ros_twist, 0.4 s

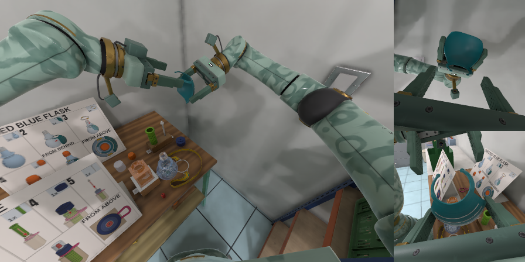R 543 -19 1184, -32 85 -41, 88 43 20, 90. L 508 22 1250, 48 -77 -42, 87 46 16, 85. Base. Camera 142 -9 1392, 70 -8 -71, -12 -99 0

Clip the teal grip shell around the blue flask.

right_twist: {linear: {x: -0.053, y: 0.023, z: -0.239}, angular: {x: -0.41, y: 0.04, z: -0.06}}
right_gripper: {position: 0.080}
left_twist: {linear: {x: -0.067, y: 0.030, z: -0.219}, angular: {x: 0.20, y: 0.86, z: 0.97}}
left_gripper: {position: 0.110}
cmd_vel: {linear: {x: 0.000, y: 0.000}, angular: {z: 0.000}}
